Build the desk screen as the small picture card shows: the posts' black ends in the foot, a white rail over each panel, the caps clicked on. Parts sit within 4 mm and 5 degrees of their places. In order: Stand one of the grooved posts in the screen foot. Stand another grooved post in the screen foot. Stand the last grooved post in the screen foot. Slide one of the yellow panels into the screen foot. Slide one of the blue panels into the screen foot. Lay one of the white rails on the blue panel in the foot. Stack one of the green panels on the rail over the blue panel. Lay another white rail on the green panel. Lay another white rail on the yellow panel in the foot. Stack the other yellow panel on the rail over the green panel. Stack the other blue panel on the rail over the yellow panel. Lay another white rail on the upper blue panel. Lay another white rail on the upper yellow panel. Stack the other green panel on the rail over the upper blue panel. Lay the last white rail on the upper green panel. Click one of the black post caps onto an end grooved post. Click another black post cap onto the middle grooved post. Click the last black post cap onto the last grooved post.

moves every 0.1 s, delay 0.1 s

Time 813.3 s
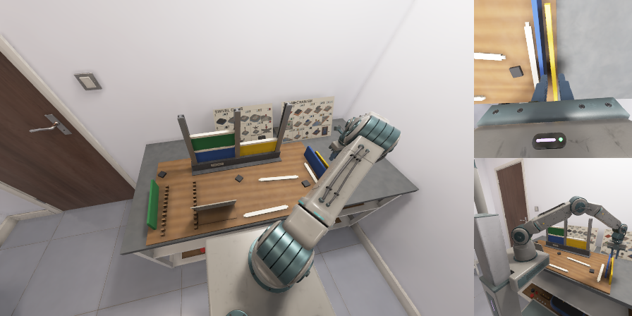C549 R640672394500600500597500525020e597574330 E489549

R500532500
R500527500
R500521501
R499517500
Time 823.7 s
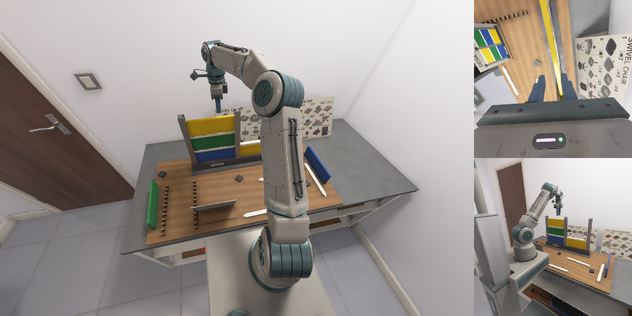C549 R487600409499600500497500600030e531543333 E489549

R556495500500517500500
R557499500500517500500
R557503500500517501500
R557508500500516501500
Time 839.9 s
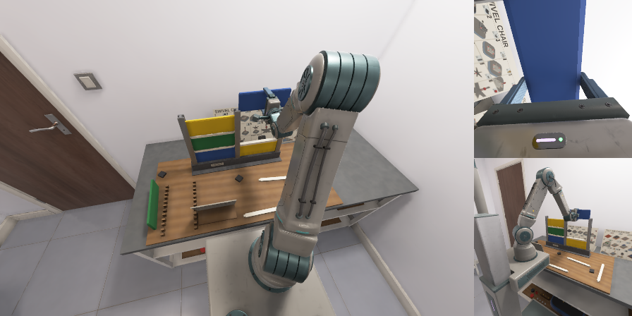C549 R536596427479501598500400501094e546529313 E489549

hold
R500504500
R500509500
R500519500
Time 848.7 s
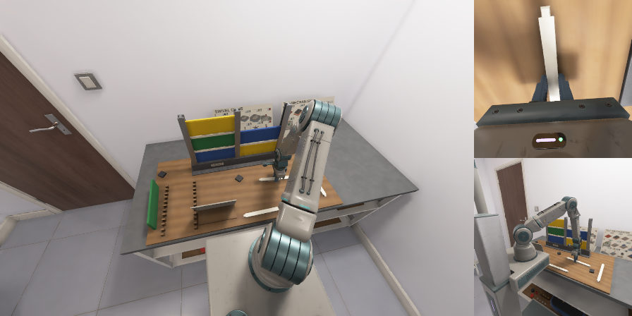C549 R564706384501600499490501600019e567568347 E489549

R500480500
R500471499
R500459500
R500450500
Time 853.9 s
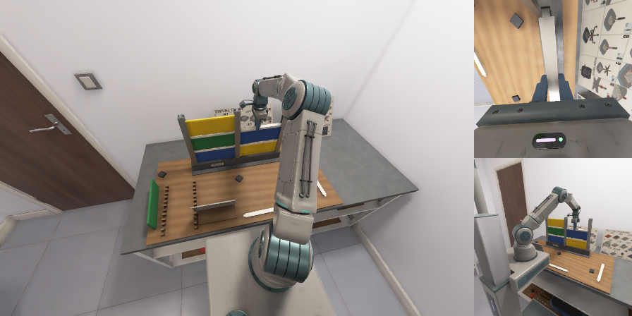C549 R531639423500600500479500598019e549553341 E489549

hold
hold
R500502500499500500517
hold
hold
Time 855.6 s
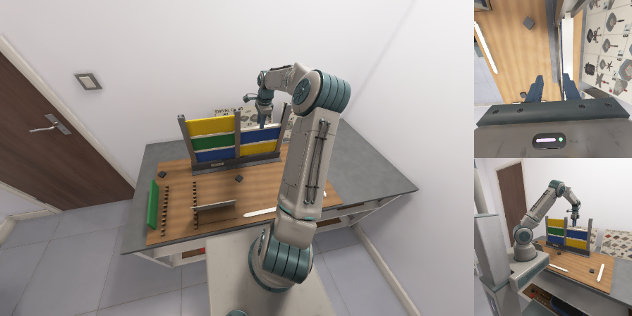C549 R535626409496600499479500598036e554538326 E489549

R515511449499500506500e516479464
R515519451498500506500
R515525453498500506500
R514530455498500505500
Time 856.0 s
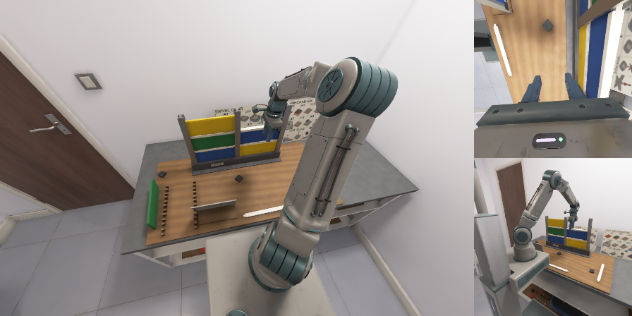C549 R541632389488599497479500598044e559531313 E489549

R513533457499500505500
R513535460499501505500
R513537461499501505500
R513538462498501504500
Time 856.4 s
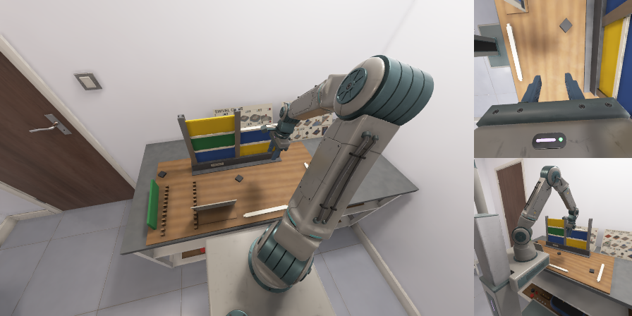C549 R547646372481598496480500598044e565531308 E489549

R513539463499501503500
R513540464
R513541465
R514542466500500497500
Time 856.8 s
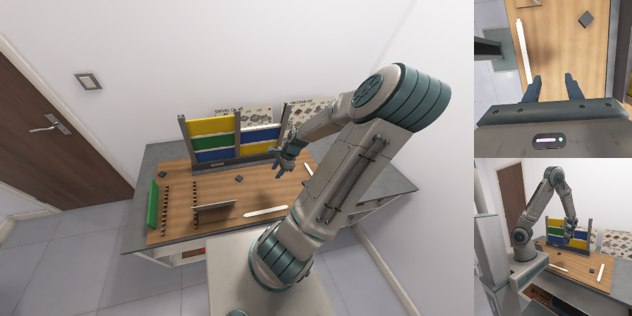C549 R553662356477597495481500598044e573534309 E489549

R515543467501500493500
R515543469502499490500
R515541471502499489500
R514537476502498489500
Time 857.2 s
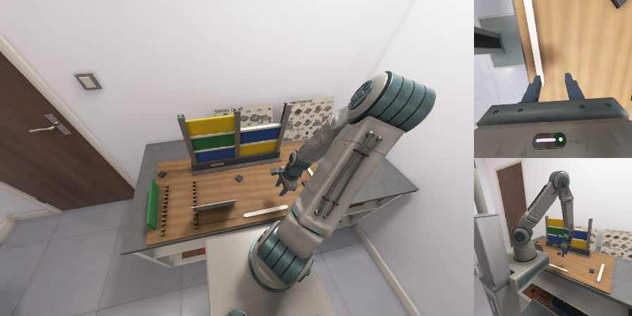C549 R559680343487599497480500598044e572540319 E489549

R511531481502498490500
R508522488501499492500
R505514493
R503508497500500497500
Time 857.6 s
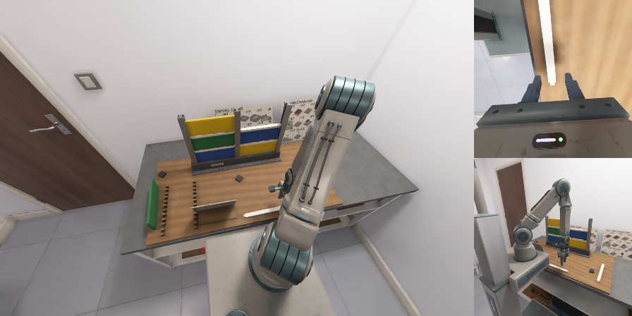C549 R564692336499600499479500598044e562546332 E489549

hold
hold
R500500500
hold
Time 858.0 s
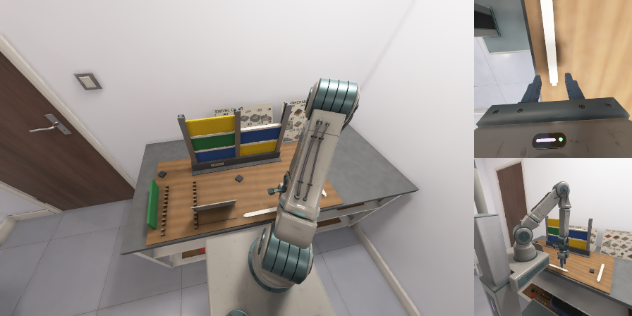C549 R564693336501600499479501598044e560547333 E489549

R500503500
R499508500
R500516500
R500523501
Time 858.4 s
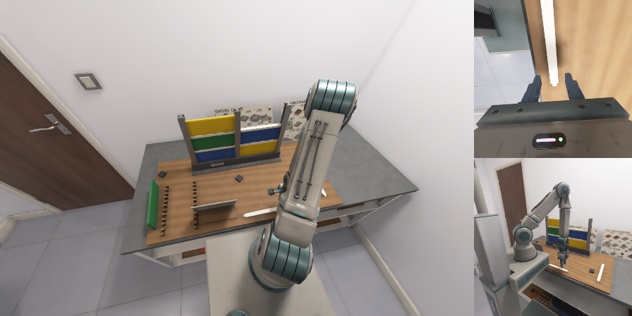C549 R564695336501600499479501598044e560550337 E489549

R500525500
R500522500
R500517500501500501500
R500511500
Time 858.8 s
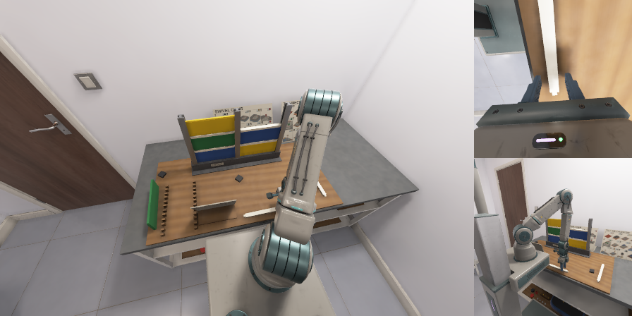C549 R564705336501600499479501598044e561560344 E489549

R500506499500500500500
hold
hold
hold
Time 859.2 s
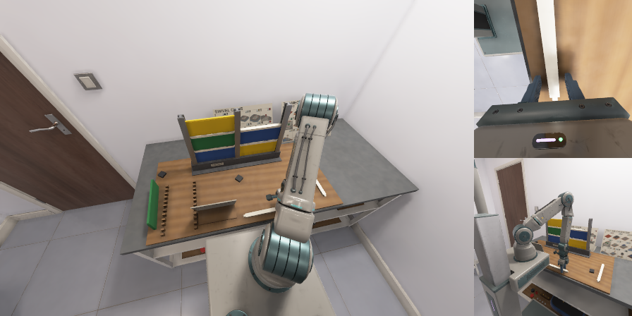C549 R564707336500600500479500598044e561562345 E489549

R500500500500500500460
R500500500500500500460
R500500500500500500471
hold
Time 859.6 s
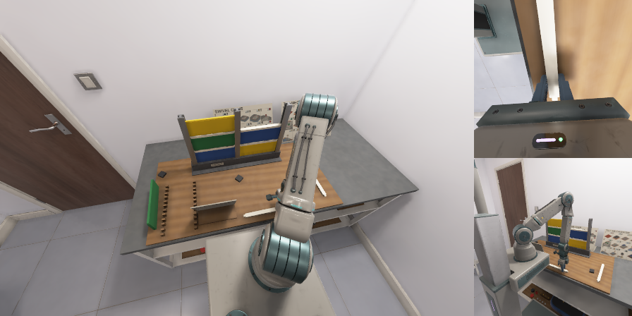C549 R564707336500600500479500598019e560562345 E489549

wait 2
R500495500
R500490500
R500483500
R499478500
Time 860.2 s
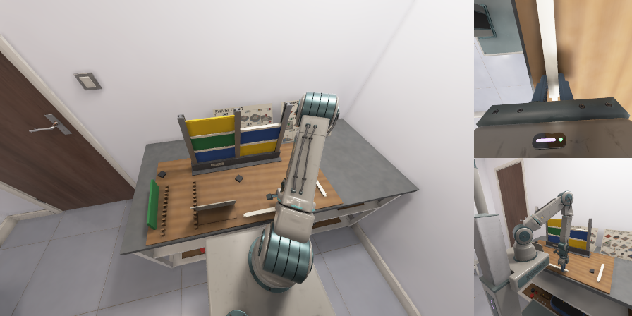C549 R564705336500600500479500598019e560558342 E489549

R498475504
R497474507500500499500
R494469513
R490464518500500498500
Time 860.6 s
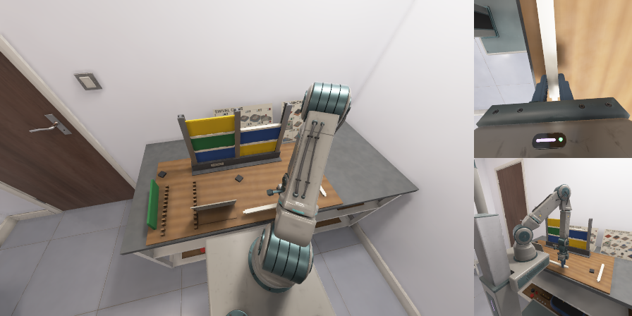C549 R563694338501600500479500598019e558546333 E489549

R487458524501501498500
R484456527501501498500
R482455529e481472467
R481456530500500499500e482477471
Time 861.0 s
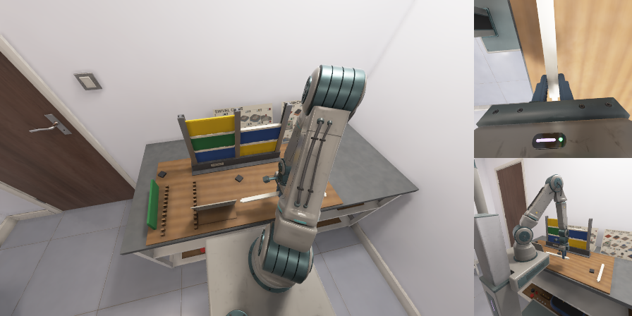C549 R557677348504600501480500598019e550533320 E489549

R478457531
R477458531
R476458531
R475458531500500501500
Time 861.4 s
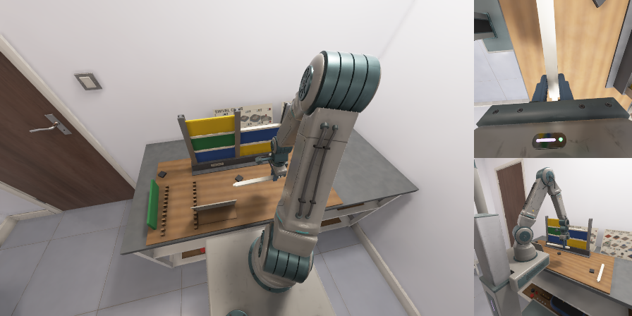C549 R548659360505600501480500598019e544527310 E489549

R476458530
R476458529500500501500
R476457528500500502500
R477456527
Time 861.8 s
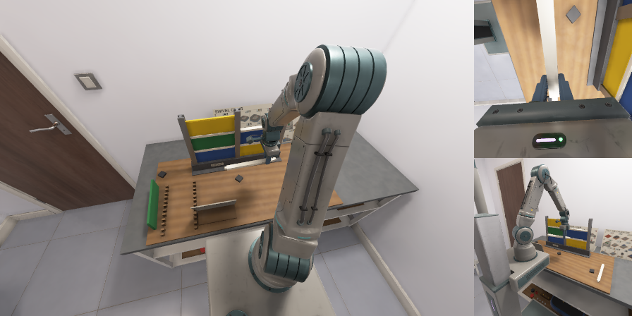C549 R537641372504600501480500598019e541524306 E489549

R478455526
R478454526499500501500
R477455526
R475457526500500502500
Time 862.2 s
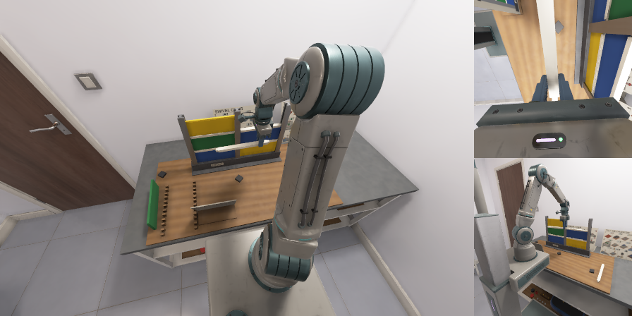C549 R528622383502600500479501598019e539524306 E489549

R472460527
R470462529500500501500
R466468531
R463473532
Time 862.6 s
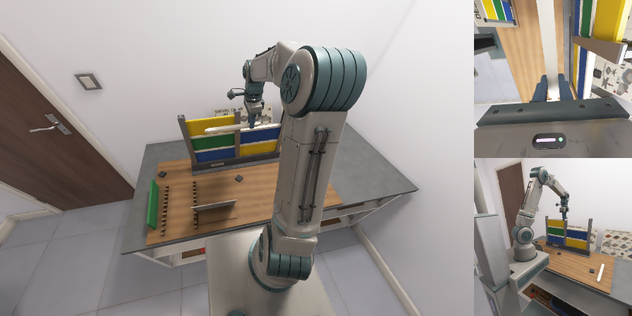C549 R516605394500600500479500598019e535528313 E489549

R460479532
R459484532500500501500
R463491530
R468497525
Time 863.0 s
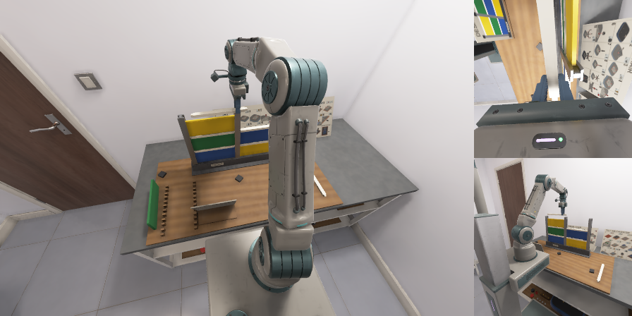C549 R499597407500600499479501598019e528537326 E489549

R477502518
R485506511
R493508506
R498508502
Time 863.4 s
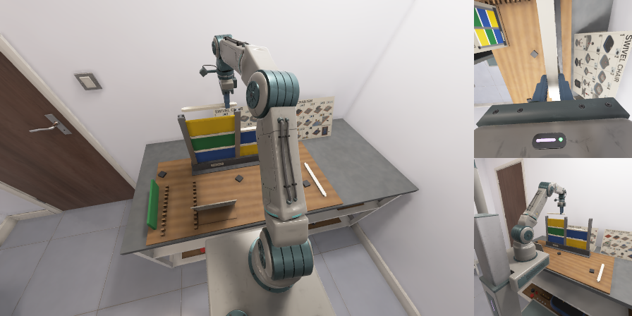C549 R490599413500600499479501598019e524543333 E489549

R500505500
hold
R500500500
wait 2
R499503499
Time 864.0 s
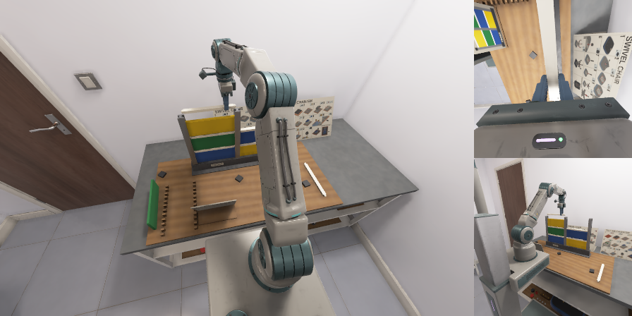C549 R490600414500600499479500598019e524543333 E489549

R499507499
R499510500
R500511500
R500512500
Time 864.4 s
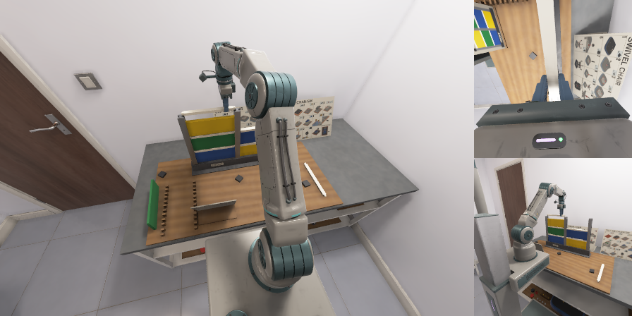C549 R490604413500600499479501598019e524543333 E489549

R500512500
R500514500
R501515500
R501513500
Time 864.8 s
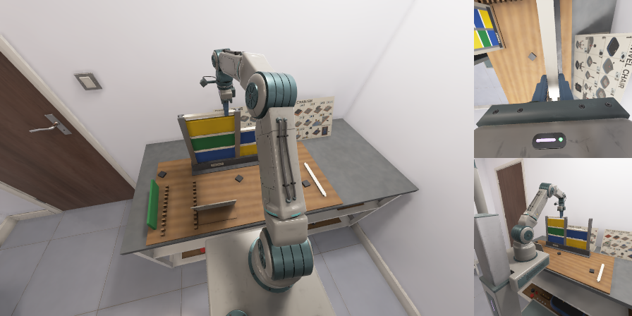C549 R490610413500600499479501598019e524543333 E489549

R500508500
R500504500
hold
hold
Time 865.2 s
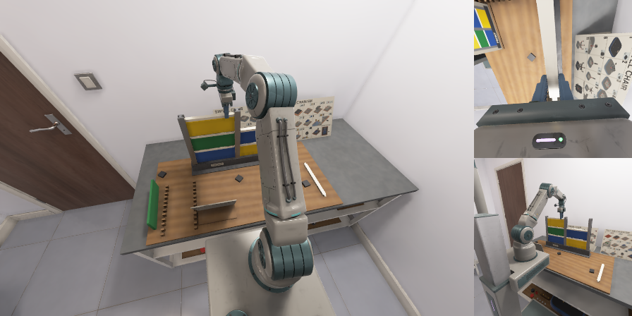C549 R490612414500600500479500598019e524544334 E489549

hold
R500501500500499500517
hold
R500501500
hold
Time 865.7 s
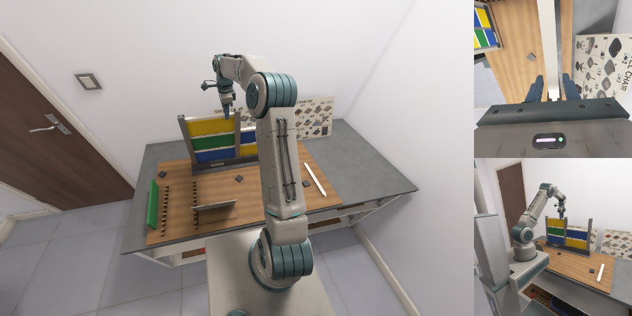C549 R490612414500600500478500598036e524544334 E489549

R500497500
R500492500
R500485499
R500478499
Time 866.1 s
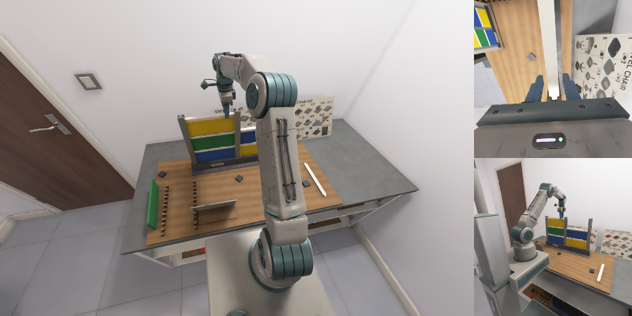C549 R490609413500600500478500598036e524543333 E489549

R498476499500501500500
R495481497500502500500
R488486490500505500500
R479489482500509499500
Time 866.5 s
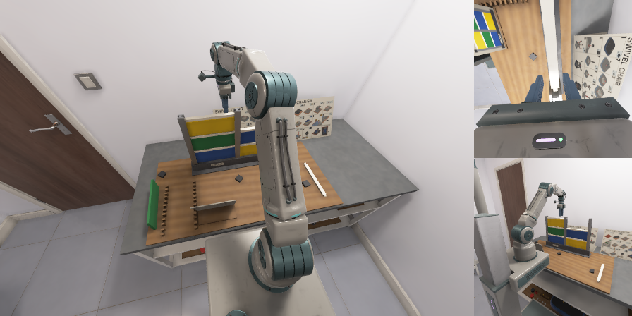C549 R488601412499600500482500598036e523542331 E489549

R469491474500512499500
R461495469500515499500
R457499466500517500500
R456504465500518500500
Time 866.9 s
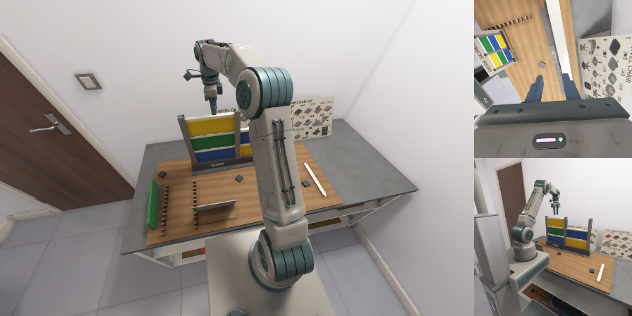C549 R473599399501600500502500600036e517537324 E489549

R457509466499518500500
R458515468499517500500
R460521469500516500500
R461526470500516500500
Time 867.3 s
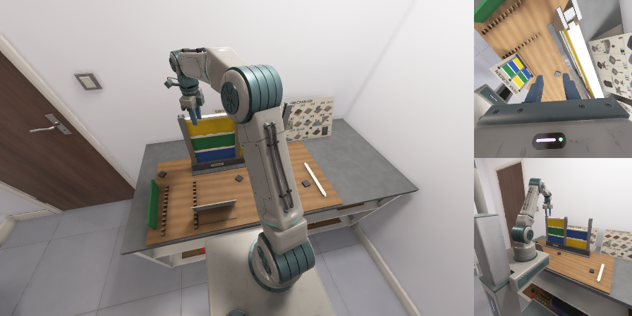C549 R456605386501600499526500596036e510535318 E489549

R463529471500516500500
R463531472500515500500
R463532472500515500500
R463531471500515500500
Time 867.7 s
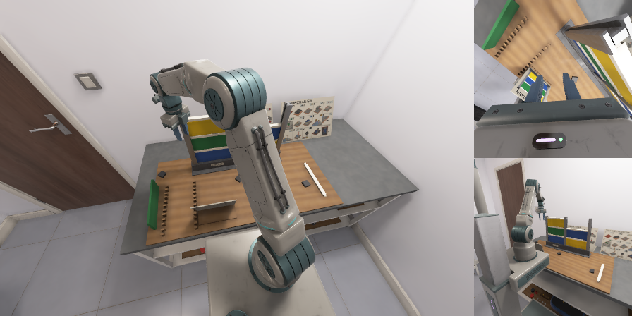C549 R441617374501600499547500588036e501537316 E489549

R463529471500515500500
R462527470499516500500
R461526470499516500500
R461527470500516500500
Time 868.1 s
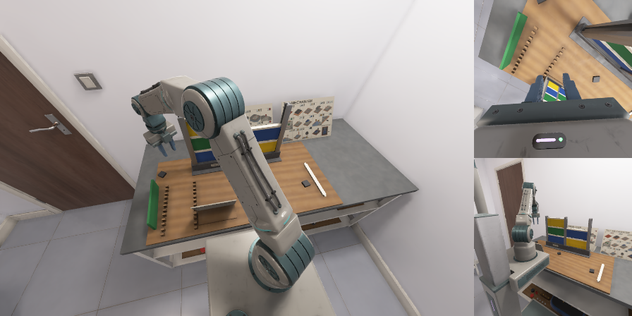C549 R425629361502600498566500575036e491541314 E489549

R462527470500517500500
R462528470500518501500
R463530471500518501500
R465532472501518501500
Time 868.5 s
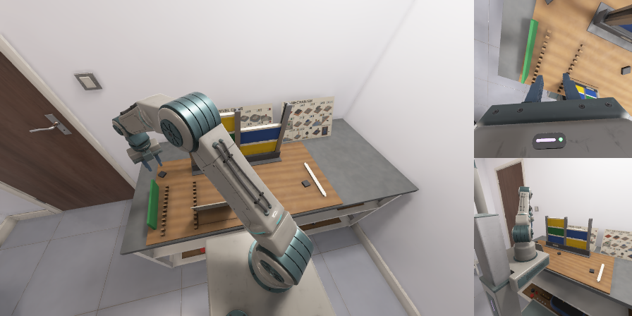C549 R410641349501600498582500557036e479548310 E489549

R467534473501518500500
R470534475501518500500
R475532480501515501500
R481527485501512501500
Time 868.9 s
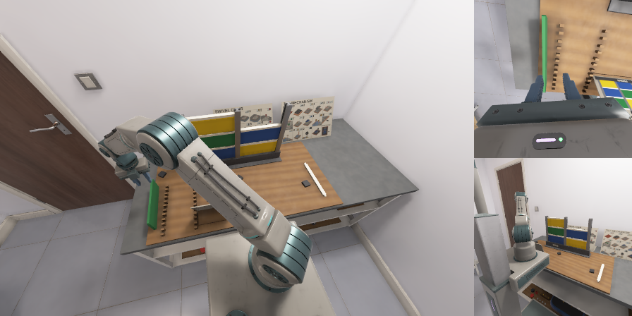C549 R397655339501600499594500535036e468557306 E489549

R489520490500508501500
R494515495500504500500
R498508498500502500500
R499503499
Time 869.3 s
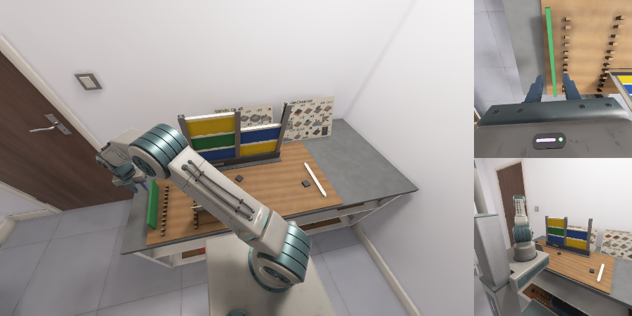C549 R394662336501600499596500527036e464561305 E489549

R500500500
hold
hold
R500505500
R501512500
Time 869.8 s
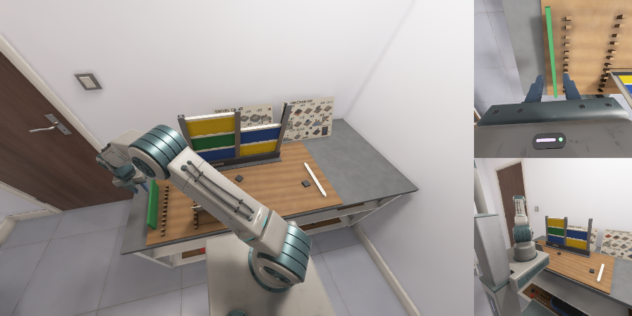C549 R394662336500600500596500527036e463561305 E489549

R500525500
R500536501
R500543501
R501543501
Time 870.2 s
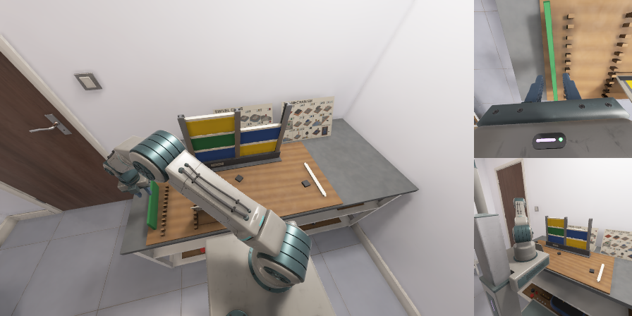C549 R394676336501600499596500527036e460568307 E489549

R501539500
R500534500
R500527500
R500521500
